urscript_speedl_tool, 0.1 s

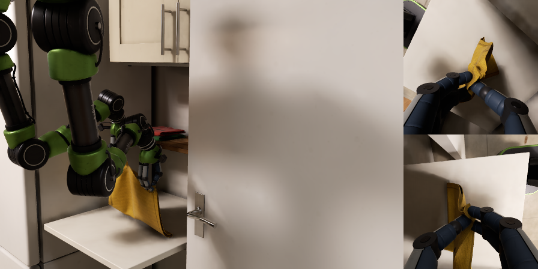R -174 427 1361, 0 100 -1, -67 -1 -75, 0, tips 0 -8 146, 12 4 147, -12 5 147. L -319 360 1533, 0 100 0, 19 0 98, 0, tips 0 7 145, 12 -6 147, -12 -5 146. Camera 1492, 0 17 99, 100 -2 0

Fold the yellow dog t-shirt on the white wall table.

speedl(in_tool([0.000, 0.000, 0.000, 0.00, 0.00, 0.00]), a=5) # right
rq_move(255) # right
set_thumb([0.000, 0.000, 0.000]) # right
set_index([0.000, 0.000, 0.000]) # right
set_middle([0.000, 0.000, 0.000]) # right
speedl(in_tool([0.000, 0.000, 0.000, 0.00, 0.00, 0.00]), a=5) # left
rq_move(255) # left
set_thumb([0.000, 0.000, 0.000]) # left
set_index([0.000, 0.000, 0.000]) # left
set_middle([0.000, 0.000, 0.000]) # left
